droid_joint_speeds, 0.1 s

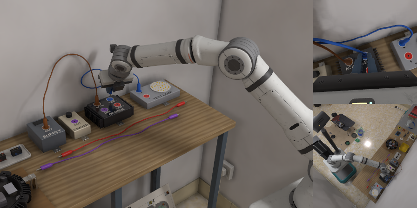R joints -32 44 65 -31 46 58, 752 341 94, 57 -8 -82, -14 -99 0, 11. Torso joints 386. Camera -402 916 850, 70 -47 -54, -54 -84 4

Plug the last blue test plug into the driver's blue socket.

[0.02, 0.10, -0.03, -0.02, -0.06, 0.03, 1.00, -0.001]
